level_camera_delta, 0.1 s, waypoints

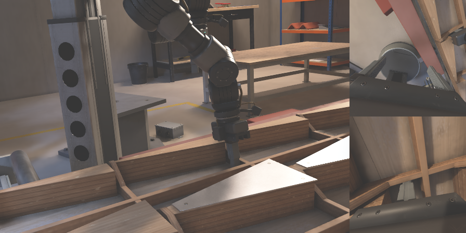R 136 413 965, 11 98 -15, 46 -18 -87, 0. L 67 178 1236, 0 100 0, -28 0 -96, 110. Camera 900, -2 27 96, 100 7 0

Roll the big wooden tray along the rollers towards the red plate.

R550490534505501493500 L502502502500500500500
